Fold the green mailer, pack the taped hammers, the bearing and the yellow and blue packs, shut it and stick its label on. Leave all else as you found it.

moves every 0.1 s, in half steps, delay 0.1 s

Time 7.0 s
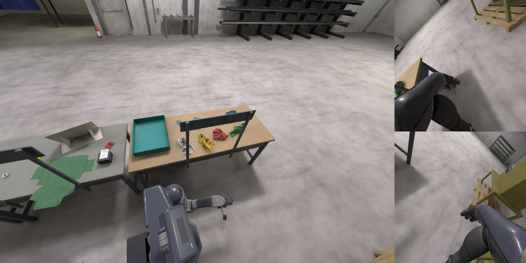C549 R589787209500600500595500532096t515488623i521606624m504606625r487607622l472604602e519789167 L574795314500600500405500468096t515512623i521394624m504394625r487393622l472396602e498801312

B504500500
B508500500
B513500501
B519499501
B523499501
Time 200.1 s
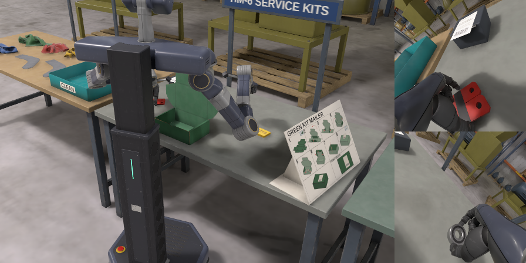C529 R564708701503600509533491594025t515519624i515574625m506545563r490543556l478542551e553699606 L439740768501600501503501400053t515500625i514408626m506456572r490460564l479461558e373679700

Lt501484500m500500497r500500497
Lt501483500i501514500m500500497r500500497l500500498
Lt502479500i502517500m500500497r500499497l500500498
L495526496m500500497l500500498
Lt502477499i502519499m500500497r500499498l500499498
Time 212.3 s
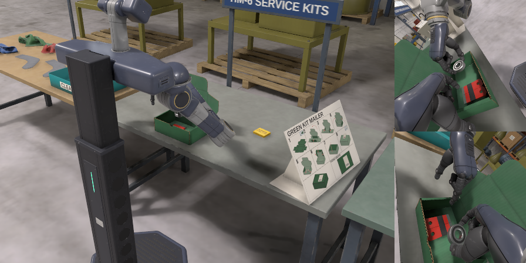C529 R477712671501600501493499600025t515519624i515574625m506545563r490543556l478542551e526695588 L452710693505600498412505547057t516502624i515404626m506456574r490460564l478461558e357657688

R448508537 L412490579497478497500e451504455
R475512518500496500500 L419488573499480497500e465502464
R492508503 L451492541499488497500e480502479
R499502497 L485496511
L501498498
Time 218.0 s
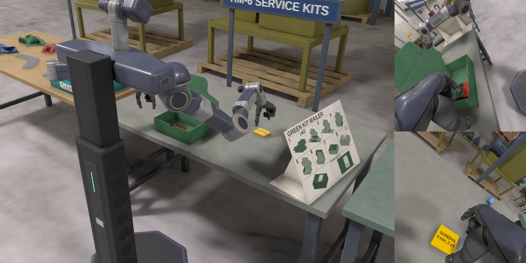C529 R584725672500600500573500569056t515498624i515595626m506543575r490540566l479539559e539685580 L438708681508600497406509532039t515490624i515417626m506456574r490460566l479461560e337657668

R498526499500500500500t500504500i500497500
R499554497t500505500i500496500
R499560497t500505500i500496500
R499548497502500501500t500504500i500496500
R498536499t500504500i500496500m500500499
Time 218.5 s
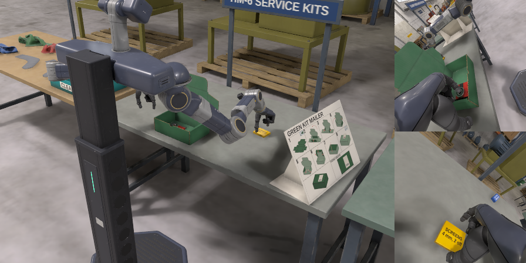C529 R584735672500600500573500569049t515503624i515591626m506543575r490540566l479539559e537688580 L438708681508600497406509532039t515490624i515417626m506456574r490460566l479461560e337657668

R498524499t500502500i500498500 L499498497
R499512497t500506500i500495500
Rt500499500i500501500
Ri500501500m500500501
Rt500497500
Rt500504500i500497500
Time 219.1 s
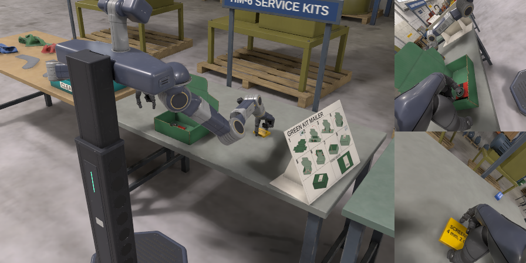C529 R584740672500600500573500569043t515507625i515587626m506543574r490540566l479539559e535690581 L438708680508600497406509532039t515490624i515417626m506456574r490460566l479461560e337657668

Rt500504500i500496500
Rt500504500i500496500
Rt500503500i500496500
Rt500503500i500496500
Rt500503500i500495500
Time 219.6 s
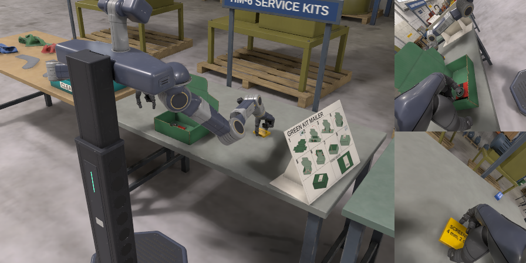C529 R584740672500600500573500569037t515510625i515582626m506543575r490540566l479539559e535690581 L438708680508600497406509532039t515490624i515417626m506456574r490460566l479461560e337657668

Rt500504500i500495500
Rt500499500i500499500
Rt500505499i500494499m500500499
Rt501512499i501488498m500500497r500500497l500500497
Rt501518498i502483497 L501492496
Rm500500497r500500497 L512458486498500495500
R499496497t501519497i502482497m500500497r500500497l501500498 L525418476496500488500e503482510
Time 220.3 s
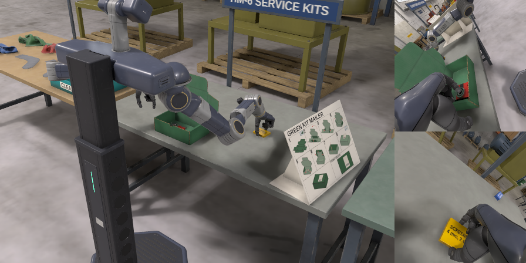C529 R584740672500600500573500569033t515512624i515578625m506543572r490540563l479540557e535690581 L439707680509600497406509532039t515490624i515417626m506456574r490460566l479461560e337657668

R499486497i501482497m500500497l501501498 L533398472497500486500e504474517
R501472498m500500497r500500497l501501498 L533394470495500485500e511470522
R500454500m500500497r500500497l500500498 L533394470493500484500
R499438497e516478498 L533392470495500485500
R494422487500498500500t501518498m500500497r500501498l500500498e520478489 L534392468495500485500
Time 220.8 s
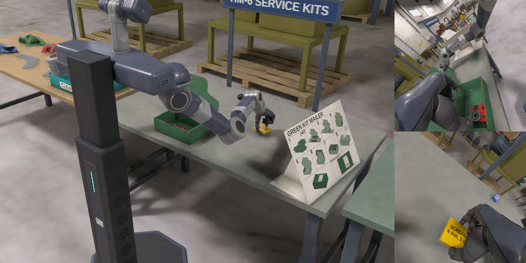C529 R584733672500600500573500569033t515513624i515578625m506543567r490540559l479540554e536689580 L448679673522597493408523532039t515490624i515416626m506456574r490460566l479461560e339650672

R491414475501496498500e517486479 L533396470493500484500
R486410464501496498500e516490472 L528416474494500487500
R481410456503496499500m500501498r499501499l500501499e515492469 L520438482497500492500
R479412451503496499500e512492466 L510466491498500495500
R479412446501496498500e513488468
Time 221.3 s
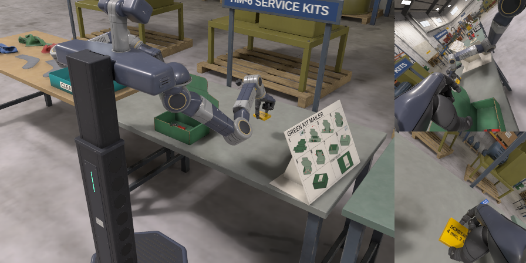C529 R581710664502600502570497571033t515513624i515578625m506544564r490541557l479541552e541685573 L456656667531594489411533531039t515490624i515416626m506456574r490460566l479461560e343641678

R477414445501494498500m500501499r500501499l500501499e514486471
R477416445501494498500e516482472
R477416445503496499500
R477414444502496501500
R477416444502494501500
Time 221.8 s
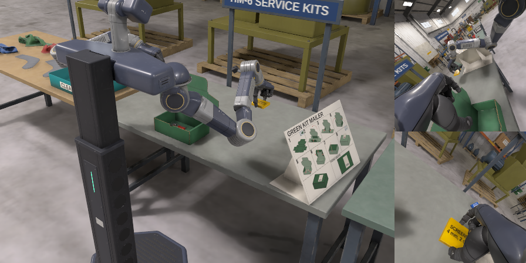C529 R575689651504600504568494573034t515513624i515578625m506545562r490542556l478542551e544682565 L456656666532594489411534531039t515490624i515416626m506456574r490460566l479461560e344641679

R477416444501494498500
R476416443501496498500e519464480
R476416443503496499500e520458482
R477416444503496499500e521456480
R478422448502494501500e522444468
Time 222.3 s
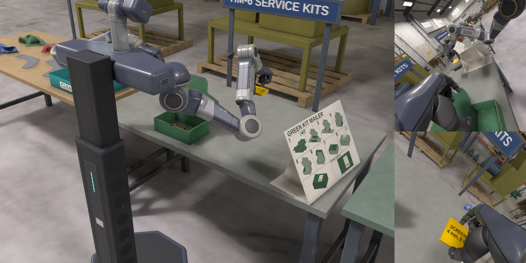C529 R568664634506600507564491576034t515513624i515578625m506545562r490542556l478542551e548674559 L456656666532594489411534531039t515490624i515416626m506456574r490460566l479461560e344641679

R486450466e515456474
Re506482485
R498498499500500500500
Rt500519497r500501500
R498498499
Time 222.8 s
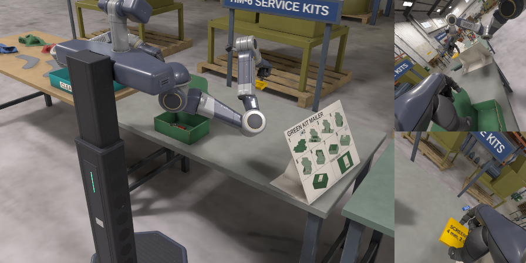C529 R566656629506600507562491578034t515513624i515578625m506545562r490542556l478542551e551666553 L456656666532594489411534531039t515490624i515416626m506456574r490460566l479461560e344641679

hold
hold
L497498497
R499496497 L496498499
hold
hold
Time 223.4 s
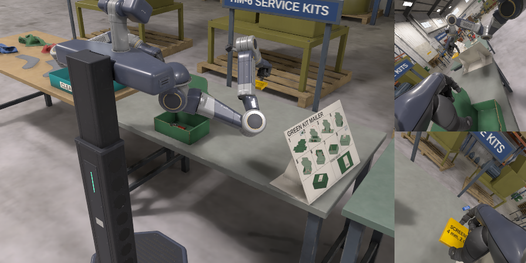C529 R566656628506600507562491578034t514513624i515578625m506545562r490543556l478542551e551666553 L456656666532594489411534531039t515490624i515416626m506456574r490460566l479461560e344641679

hold
B501499497
B504495489
B508490477
B512486465
B516481454
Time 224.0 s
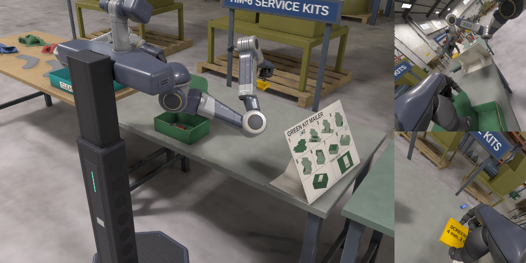C529 R568655625506600507564491576034t514513624i515578625m506545562r490543556l478542551e553666549 L458656666532594488412534533039t515490624i515416626m506456574r490460566l479461560e350641682

L504500495 B519477444
B521473436
B522471431
B523469427
B524468425
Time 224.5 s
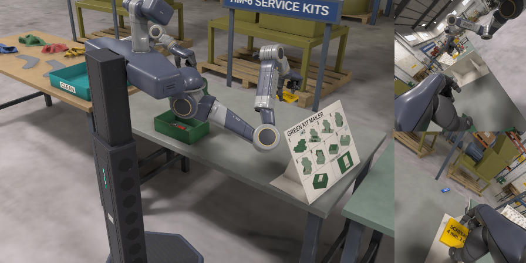C529 R591656595507600506578491562034t514513624i515578625m506545562r490543556l478542551e560666521 L492656657529594482420534550039t515490624i515416626m506456574r490460566l479461560e391641695

B524468425
B523470427
B522471431
B520474437
B518478445
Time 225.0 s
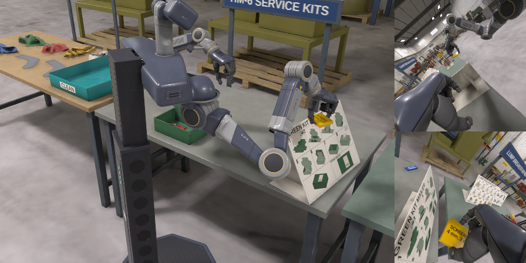C529 R612656541508600503593491535034t514513624i515578625m506545562r490543556l478542551e560666484 L536656630522594474439534572039t515490624i515416626m506456574r490460566l479461560e446641698

B515482455
R494496504 B511486466
B507491478
B504496490
B503499493
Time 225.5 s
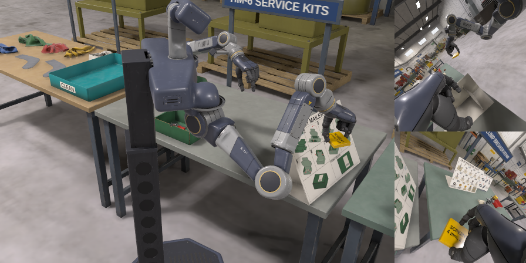C529 R615656512509600502598491520034t514513624i515578625m506545562r490543556l478542551e555666464 L555656612517594471451534581039t515490624i515416626m506456574r490460566l479461560e476641694

B507499486
B514497474
B520496462
B525495451
B529493442
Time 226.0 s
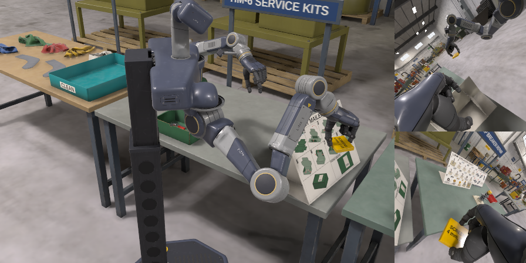C529 R615655502509600501599491512034t514513624i515578625m506545562r490543556l478542551e553666458 L563656607515594469458534584039t515490624i515416626m506456574r490460566l479461560e493641693

B533492435
B535492430
B537491426
B537491425
B537491425
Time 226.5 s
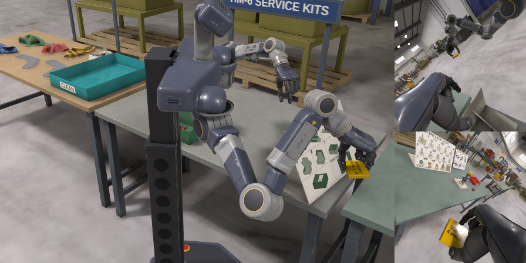C529 R615656471509600499599491489034t514513624i515578625m506545562r490543556l478542551e543666441 L588656584508594467478534591039t515490624i515416626m506456574r490460566l479461560e543641683

B536491428
B534492432
B531493439
B527494447
B522495457
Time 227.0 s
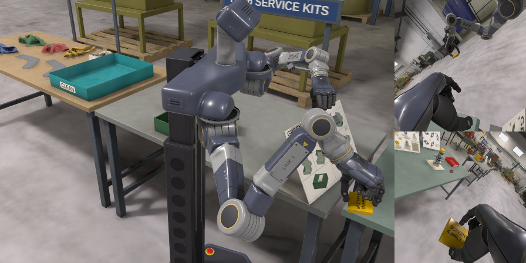C529 R604656431508600497592491461034t514513624i515578625m506545562r490543556l478542551e527666425 L611656548498594466506534594039t515490624i515416626m506456574r490460566l479461560e592641659

B516496467
B510498479
B504499491
hold
hold
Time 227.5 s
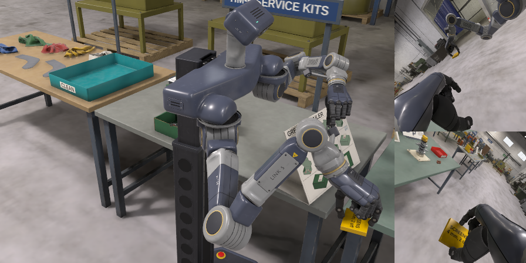C529 R596656417508600496587491451034t514513624i515578625m506545562r490543556l478542551e520666420 L616656533494594467516534593039t515490624i515416626m506456574r490460566l479461560e610641646

hold
hold
hold
hold
hold
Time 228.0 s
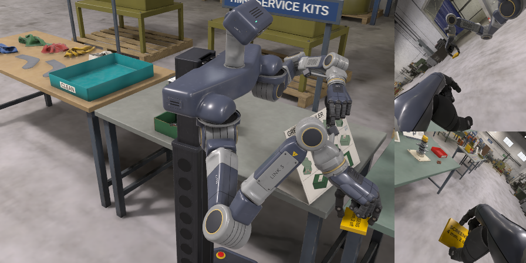C529 R596656418508600496587491451034t514513624i515578625m506545562r490543556l478542551e520666420 L616656533494594467516534593039t515490624i515416626m506456574r490460566l479461560e610641646

hold
L511504541501480503500
L526508581504460506500
L528508597504452506500e390540544
Rt502519497 L528506595504452506500e408564525
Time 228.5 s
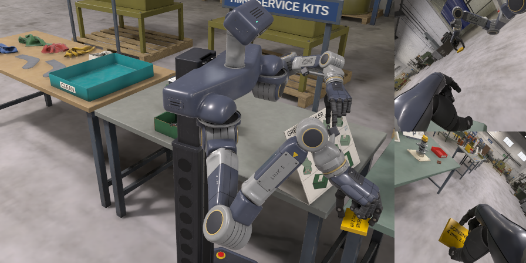C529 R597656418508600496587491451034t514513624i515578625m506545562r490543556l478542551e520666420 L619657542497594467501533594039t515490624i515416626m506456574r490460566l479461560e599644652

L532506593503452508500e429578506
L536506592505452509500e448584494
L537504590503452508500e475592477
L536504592503452508500e493590469
L536504592503452510500e499574470
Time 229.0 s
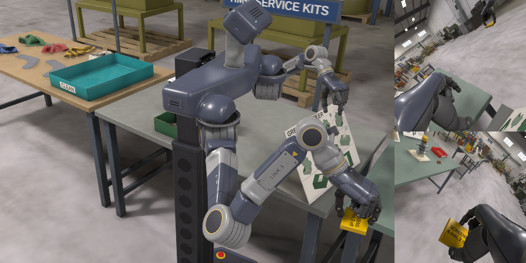C529 R596656418508600496587491451034t515513624i515578625m506545562r490543556l478542551e520666420 L629659567505595470456529585039t515490624i515416626m506456574r490460566l479461560e580667653

L536502592501452509500e503554471
L538502593501452509500e510544474
L539504591499452508500e517538474
L539506591499452508500e524534473
L539506591499452508500e527526476
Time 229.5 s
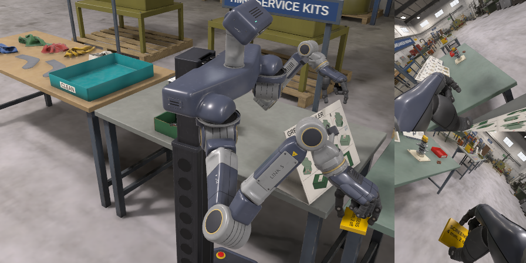C529 R596656418508600496587491451034t515513624i515578625m506545562r490543556l478542551e520666420 L640660593511596473421525556039t515490624i515416626m506456574r490460566l479461560e580683645

L540506589497452507500e513512488
L541508592497452507500e501502498
L541508592498452506500e509506493
L540510589496450505500e512506492
L540512587494450504500e508502497
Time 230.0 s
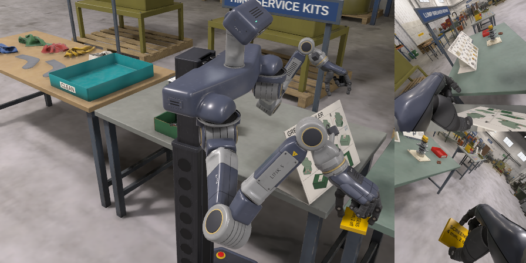C529 R596656418508600496587491451034t515513624i515578625m506545562r490543556l478542551e520666420 L651662618516596475403519514039t515490624i515416626m506456574r490460566l479461560e583687641

L541514590494452504500e518506492
L540516589495452502500e522506489
L540518587495452502500e522506487
L540522587495452502500e526506484
L539526585493452501500
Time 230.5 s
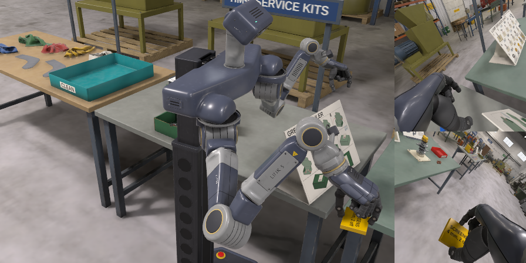C529 R596656418508600496587491451034t515513624i515578625m506545562r490543556l478542551e520666420 L662666640522595477405515472039t515490624i515416626m506456574r490460566l479461560e587688639

L539530585494450500500e525506486
L537534584494450500500e529508481
L537538580494452500500
L536544577494452498500
L532552575494452498500
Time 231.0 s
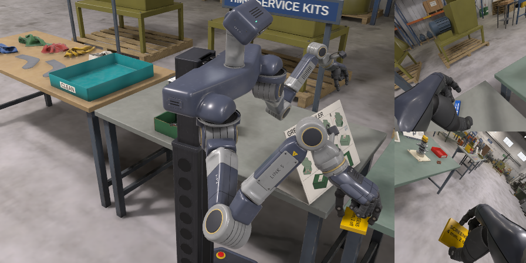C529 R596656418508600496587491451034t515513624i515578625m506545562r490543556l478542551e520666420 L673675666531593482431509429039t515490624i515416626m506456574r490460566l479461560e593689635

L529558572495452496500
L528564565495450496500
L524570559495450496500
L520578551496452494500
L514584545496452494500e510512480
